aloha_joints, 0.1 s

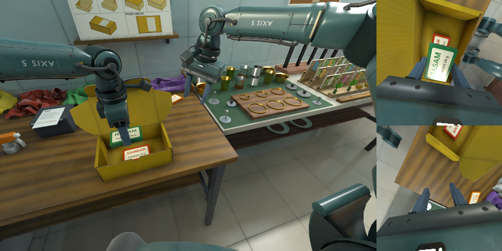R joints 118 40 -113 85 -63 78 -96, 530 -197 181, 8 18 -98, 69 70 19, 50. L joints 115 11 -118 80 -61 73 -31, 500 32 113, 0 0 -100, -100 -1 0, 59. Torso joints 261. Base. Camera 110 -28 439, 72 -25 -64, -33 -94 0
[2.007, 0.190, -2.068, 1.395, -1.060, 1.283, -0.539, 0.54, 2.066, 0.701, -1.974, 1.488, -1.105, 1.356, -1.673, 0.45, 0.261, 0.000, 0.000, 0.000]

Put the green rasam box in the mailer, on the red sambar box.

[1.992, 0.155, -2.063, 1.356, -1.056, 1.290, -0.533, 0.53, 2.066, 0.701, -1.974, 1.488, -1.105, 1.355, -1.672, 0.45, 0.261, 0.000, 0.000, 0.000]
